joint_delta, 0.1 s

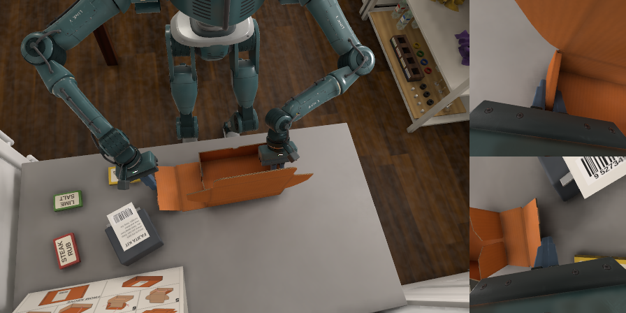R joints 60 60 -77 95 80 -50 28, 518 -269 35, 33 33 -88, 13 -94 -31, 0. L joints 62 32 -85 97 32 -71 75, 549 119 28, 57 2 -82, 3 -100 0, 9. Torso joints 417. Base. Camera 850 -157 1035, -36 14 -92, 17 98 8

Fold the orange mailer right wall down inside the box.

R485492513491550520461500 L495499496496487505507491 B500500500
